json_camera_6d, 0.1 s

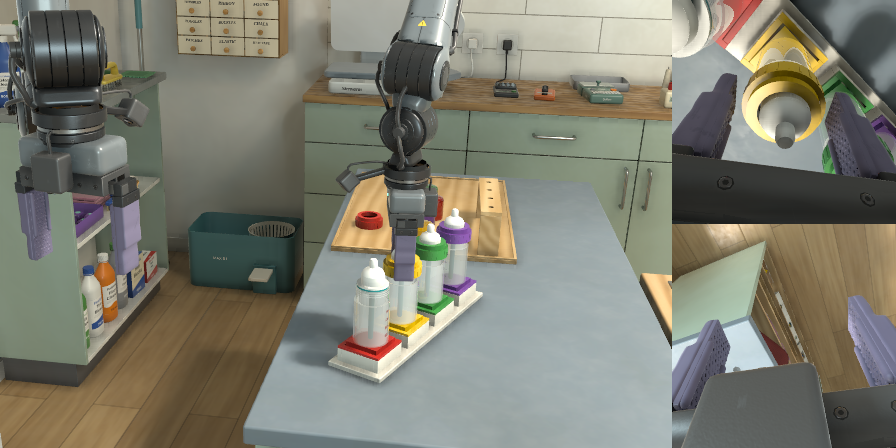R -262 29 842, -2 94 35, -95 -13 29, 94. L 99 58 1221, -2 94 34, 2 -34 94, 69. Base. Camera 605, 2 -94 -35
{"right": {"position": [-0.262, 0.029, 0.842], "rotation": [-0.318, 0.324, -0.891, -0.948, -0.131, 0.290], "gripper": 0.094}, "left": {"position": [0.099, 0.058, 1.221], "rotation": [-1.000, -0.022, 0.009, 0.016, -0.343, 0.939], "gripper": 0.069}, "base": [0.000, 0.000, 0.000]}

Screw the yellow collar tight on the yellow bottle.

{"right": {"position": [-0.262, 0.029, 0.841], "rotation": [-0.318, 0.324, -0.891, -0.948, -0.131, 0.290], "gripper": 0.094}, "left": {"position": [0.100, 0.057, 1.221], "rotation": [-1.000, -0.025, 0.019, 0.027, -0.342, 0.939], "gripper": 0.069}, "base": [0.000, 0.000, 0.000]}
